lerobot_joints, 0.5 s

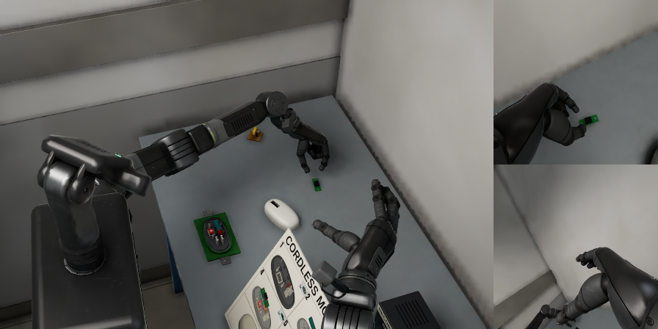R joints 64 42 -31 118 -100 38 -112, 440 -34 507, -5 98 -20, 90 14 42, 96, tips 15 -12 123, 21 106 124, 4 106 125, -13 107 122, -28 104 102. L joints 47 44 -15 45 76 -66 -24, 585 475 52, -1 -38 -93, -100 5 -1, 14, tips 15 -27 124, 15 -67 126, 6 -44 74, -10 -40 66, -21 -39 59. Torso joints 305. Base. Camera 114 -647 1300, 17 68 -72, 97 -24 0
{"right_j1.pos": 64.2, "right_j2.pos": 41.8, "right_j3.pos": -31.5, "right_j4.pos": 118.2, "right_j5.pos": -99.8, "right_j6.pos": 38.4, "right_j7.pos": -111.6, "right_grip.pos": 100, "right_thumb_x.pos": 14.9, "right_thumb_y.pos": -12.0, "right_thumb_z.pos": 123.1, "right_index_x.pos": 21.1, "right_index_y.pos": 105.6, "right_index_z.pos": 124.2, "right_middle_x.pos": 3.9, "right_middle_y.pos": 106.3, "right_middle_z.pos": 125.3, "right_ring_x.pos": -12.5, "right_ring_y.pos": 106.7, "right_ring_z.pos": 121.6, "right_little_x.pos": -28.1, "right_little_y.pos": 104.4, "right_little_z.pos": 102.2, "left_j1.pos": 47.1, "left_j2.pos": 43.8, "left_j3.pos": -14.7, "left_j4.pos": 45.3, "left_j5.pos": 75.7, "left_j6.pos": -66.0, "left_j7.pos": -23.5, "left_grip.pos": 14, "left_thumb_x.pos": 15.2, "left_thumb_y.pos": -26.5, "left_thumb_z.pos": 124.2, "left_index_x.pos": 15.4, "left_index_y.pos": -66.8, "left_index_z.pos": 125.5, "left_middle_x.pos": 6.5, "left_middle_y.pos": -43.8, "left_middle_z.pos": 74.0, "left_ring_x.pos": -9.5, "left_ring_y.pos": -40.0, "left_ring_z.pos": 66.0, "left_little_x.pos": -21.0, "left_little_y.pos": -39.2, "left_little_z.pos": 59.2, "t1.pos": 304.9, "forward.pos": 0.0, "left.pos": 0.0, "turn_left.pos": 0.0}

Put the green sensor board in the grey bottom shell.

{"right_j1.pos": 64.2, "right_j2.pos": 41.8, "right_j3.pos": -31.5, "right_j4.pos": 118.3, "right_j5.pos": -99.9, "right_j6.pos": 38.4, "right_j7.pos": -111.5, "right_grip.pos": 100, "right_thumb_x.pos": 14.9, "right_thumb_y.pos": -12.0, "right_thumb_z.pos": 123.1, "right_index_x.pos": 21.1, "right_index_y.pos": 105.6, "right_index_z.pos": 124.3, "right_middle_x.pos": 3.9, "right_middle_y.pos": 106.3, "right_middle_z.pos": 125.3, "right_ring_x.pos": -12.6, "right_ring_y.pos": 106.7, "right_ring_z.pos": 121.6, "right_little_x.pos": -28.1, "right_little_y.pos": 104.3, "right_little_z.pos": 102.2, "left_j1.pos": 46.1, "left_j2.pos": 40.6, "left_j3.pos": -14.9, "left_j4.pos": 42.1, "left_j5.pos": 75.4, "left_j6.pos": -63.0, "left_j7.pos": -26.8, "left_grip.pos": 14, "left_thumb_x.pos": 15.3, "left_thumb_y.pos": -26.4, "left_thumb_z.pos": 124.3, "left_index_x.pos": 15.3, "left_index_y.pos": -67.0, "left_index_z.pos": 125.5, "left_middle_x.pos": 6.4, "left_middle_y.pos": -43.0, "left_middle_z.pos": 73.6, "left_ring_x.pos": -9.6, "left_ring_y.pos": -40.0, "left_ring_z.pos": 66.1, "left_little_x.pos": -20.7, "left_little_y.pos": -39.2, "left_little_z.pos": 59.3, "t1.pos": 304.9, "forward.pos": 0.0, "left.pos": 0.0, "turn_left.pos": 0.0}
